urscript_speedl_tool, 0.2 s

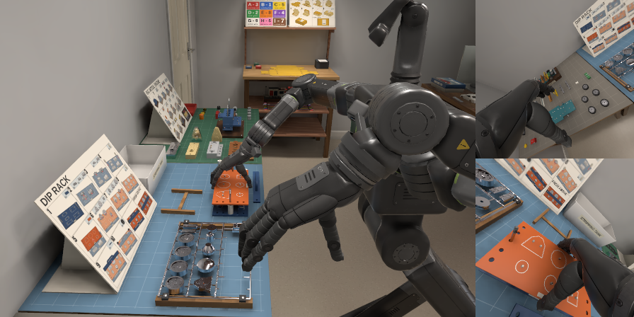R -21 635 1152, 2 100 1, -100 2 1, 96, tips 15 -19 120, 21 112 121, 4 110 124, -13 111 120, -28 104 103. L 74 317 394, 0 100 0, 100 0 -3, 96, tips 15 12 123, 21 -106 124, 4 -106 125, -13 -107 122, -28 -104 102. Base. Camera 687, 0 42 91, 100 0 0

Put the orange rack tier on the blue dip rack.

speedl(in_tool([-0.001, 0.002, 0.024, 0.00, 0.00, 0.00]), a=5) # right
rq_move(0) # right
set_thumb([0.000, 0.000, 0.000]) # right
set_index([0.000, 0.000, 0.000]) # right
set_middle([0.000, 0.000, 0.000]) # right
set_ring([0.000, 0.000, 0.000]) # right
set_little([0.000, 0.000, 0.000]) # right
speedl(in_tool([0.000, 0.000, 0.000, 0.00, 0.00, 0.00]), a=5) # left
rq_move(0) # left
set_thumb([0.000, 0.000, 0.000]) # left
set_index([0.000, 0.000, 0.000]) # left
set_middle([0.000, 0.000, 0.000]) # left
set_ring([0.000, 0.000, 0.000]) # left
set_little([0.000, 0.000, 0.000]) # left
set_base([0.000, 0.000, 0.00])
